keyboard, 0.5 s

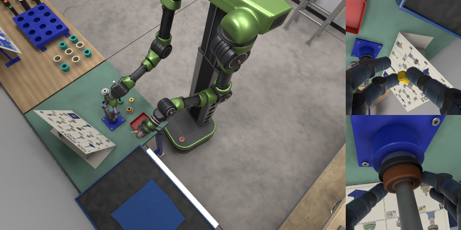R -375 1327 571, -18 81 -55, 88 -12 -46, 45, tips 0 -28 145, 12 29 147, -12 40 146. L -155 1126 389, -57 82 -2, -33 -26 -91, 12, tips 0 12 146, 12 -24 147, -12 -11 147. Base. Camera 2257, 2 92 40, 100 -3 0

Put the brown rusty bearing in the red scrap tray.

R> r93 x15 L> x12
